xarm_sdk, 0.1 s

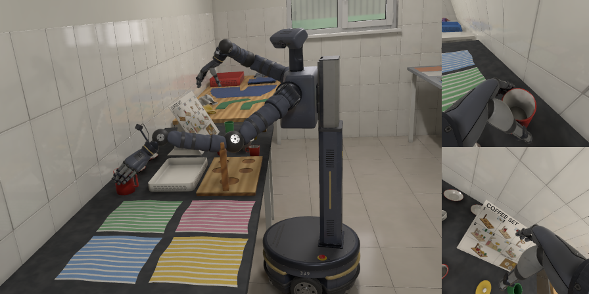R 508 25 339, 0 0 -100, 100 0 0, 96, tips 15 -12 123, 21 106 124, 4 106 125, -13 107 122, -28 104 102. L 699 657 84, 63 -12 -76, -19 -98 0, 96, tips 15 12 123, 21 -106 124, 4 -106 125, -12 -107 122, -28 -104 103. Base. Camera -246 2108 706, 31 -90 -31, -95 -30 -8
right.set_servo_cartesian([508.4, 24.5, 339.5, -180.0, 0.0, 90.0])
right.set_gripper_position(850)
right.move_thumb(14.9, -12.0, 123.1)
right.move_index(21.1, 105.6, 124.2)
right.move_middle(3.9, 106.3, 125.3)
right.move_ring(-12.6, 106.7, 121.6)
right.move_little(-28.2, 104.3, 102.2)
left.set_servo_cartesian([698.7, 656.8, 83.9, -179.7, -40.2, -11.0])
left.set_gripper_position(850)
left.move_thumb(15.1, 12.2, 123.0)
left.move_index(21.3, -105.6, 124.3)
left.move_middle(4.0, -106.2, 125.3)
left.move_ring(-12.4, -106.7, 121.9)
left.move_little(-28.3, -103.8, 102.6)
base.move(0.0, 0.0, 0.0)

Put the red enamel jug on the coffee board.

right.set_servo_cartesian([508.2, 24.5, 339.5, -180.0, 0.0, 90.0])
left.set_servo_cartesian([701.0, 656.6, 79.6, -179.7, -40.2, -10.9])
left.move_thumb(15.0, 12.0, 123.1)
left.move_index(21.3, -105.5, 124.3)
left.move_middle(3.9, -106.2, 125.3)
left.move_ring(-12.4, -106.9, 121.8)
left.move_little(-28.3, -104.1, 102.6)
